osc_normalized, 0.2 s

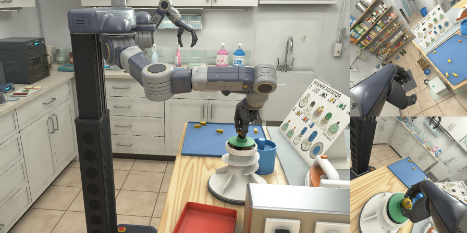R 525 -336 221, 0 1 -100, -19 98 1, 24, tips 16 27 124, 24 66 126, 6 66 125, -10 43 56, -22 42 51. L 282 421 406, 0 0 -100, -100 0 0, 40, tips 15 -19 124, 21 -74 125, 4 -75 125, -12 -75 122, -27 -77 109. Base. Camera 406 -1359 635, -10 94 -34, 99 10 0

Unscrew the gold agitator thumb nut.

[0.001, 0.002, 0.004, -0.001, -0.002, 0.047, 0.43, 0.000, -0.027, 0.002, -0.001, 0.024, 0.002, 0.000, 0.025, 0.002, 0.000, 0.000, 0.000, 0.000, 0.000, 0.000, 0.002, 0.000, 0.000, 0.000, 0.000, 0.000, 0.16, 0.000, 0.000, 0.000, 0.000, 0.000, 0.000, 0.000, 0.000, 0.000, 0.000, 0.000, 0.000, 0.000, 0.000, 0.000, 0.000, 0.000, 0.000]
